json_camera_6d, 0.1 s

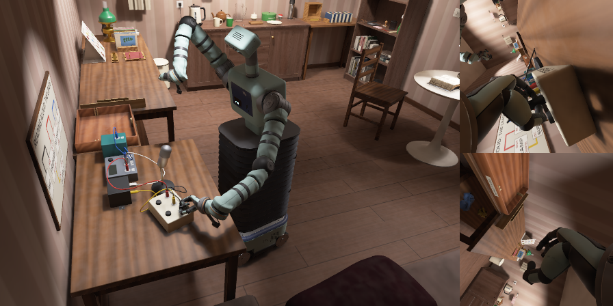R -327 -397 1802, 10 -11 99, -98 -15 9, 16, tips 14 20 91, 14 59 92, 5 36 62. L -206 224 1338, -91 40 11, 16 60 -79, 3, tips 13 -28 90, 15 -48 91, 5 -38 53. Base. Camera 998, 4 -83 -55
{"right": {"position": [-0.327, -0.397, 1.802], "rotation": [-0.141, 0.982, 0.129, -0.984, -0.153, 0.086], "gripper": 0.016, "thumb": [0.014, 0.020, 0.091], "index": [0.014, 0.059, 0.092], "middle": [0.005, 0.036, 0.062]}, "left": {"position": [-0.206, 0.224, 1.338], "rotation": [0.379, 0.697, 0.609, 0.161, 0.598, -0.785], "gripper": 0.003, "thumb": [0.013, -0.028, 0.090], "index": [0.015, -0.048, 0.091], "middle": [0.005, -0.038, 0.053]}, "base": [0.000, 0.000, 0.000]}

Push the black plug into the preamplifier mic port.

{"right": {"position": [-0.327, -0.397, 1.802], "rotation": [-0.142, 0.981, 0.130, -0.984, -0.154, 0.086], "gripper": 0.015, "thumb": [0.014, 0.020, 0.091], "index": [0.014, 0.059, 0.091], "middle": [0.005, 0.037, 0.061]}, "left": {"position": [-0.205, 0.231, 1.342], "rotation": [0.383, 0.695, 0.608, 0.162, 0.598, -0.785], "gripper": 0.000, "thumb": [0.019, -0.047, 0.080], "index": [0.019, -0.030, 0.078], "middle": [0.005, -0.038, 0.053]}, "base": [0.000, 0.000, 0.000]}
